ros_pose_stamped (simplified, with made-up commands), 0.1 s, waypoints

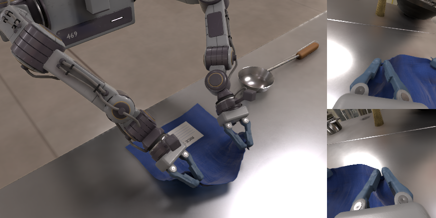R 627 -84 63, 87 22 -45, 25 -97 0, 2. L 630 87 63, 86 -27 -44, -30 -95 0, 2. Base. Camera 886 -386 656, -57 46 -69, 63 77 -1
right_pose: {position: {x: 0.6265, y: -0.0841, z: 0.0633}, orientation: {x: -0.844, y: -0.106, z: -0.522, w: 0.065}}
right_gripper: {position: 0.0019}
left_pose: {position: {x: 0.6298, y: 0.0871, z: 0.0629}, orientation: {x: 0.839, y: -0.130, z: 0.522, w: 0.079}}
left_gripper: {position: 0.0023}
base: {forward: 0.0000, left: 0.0000, turn_left: 0.000}

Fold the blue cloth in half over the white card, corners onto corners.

right_pose: {position: {x: 0.6037, y: -0.0859, z: 0.0955}, orientation: {x: -0.780, y: -0.164, z: -0.591, w: 0.121}}
right_gripper: {position: 0.0053}
left_pose: {position: {x: 0.6062, y: 0.0903, z: 0.0943}, orientation: {x: 0.775, y: -0.184, z: 0.588, w: 0.138}}
left_gripper: {position: 0.0058}
base: {forward: 0.0000, left: -0.0004, turn_left: 0.000}
